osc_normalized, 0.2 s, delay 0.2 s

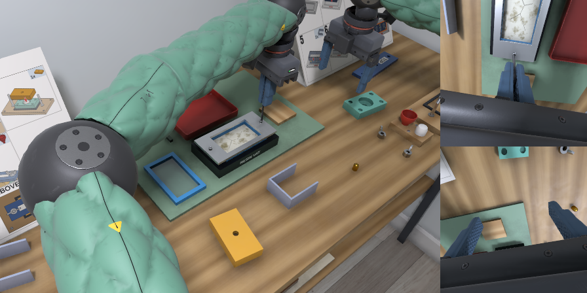R 718 -489 138, 0 0 -100, -100 -1 0, 100. L 772 -301 119, 0 0 -100, 100 -7 0, 4. Base. Camera 302 246 667, 53 -48 -70, -63 -78 6

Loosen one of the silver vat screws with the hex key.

[0.000, 0.000, 0.000, 0.000, 0.000, 0.000, -0.82, -0.001, -0.001, -0.013, 0.000, 0.000, 0.000, 1.00, 0.000, 0.000, 0.000]
